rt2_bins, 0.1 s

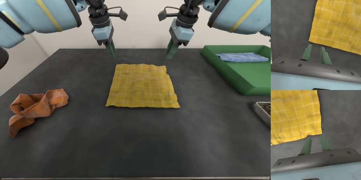R 664 -160 103, 14 13 -98, 99 0 14, 30. L 672 108 102, 15 -13 -98, -99 0 -15, 30. Base. Head 0 49. Camera 250 0 312, 66 0 -75, 0 -100 0

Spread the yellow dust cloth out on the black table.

0 135 129 120 124 133 127 186 136 126 119 132 133 129 186 128 128 128 128 128
